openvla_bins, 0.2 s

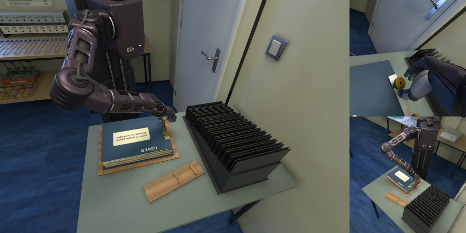R -47 22 801, -6 71 70, 69 -47 55, 30, tips 12 17 104, 18 60 105, 3 60 105, -10 61 101, -23 63 92. Base. Camera 660, 6 -72 -70

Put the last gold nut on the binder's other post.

113 119 136 128 128 128 96 128 128 128 128 128 128 128 129 128 128 128 128 128 128 128 128 128 128
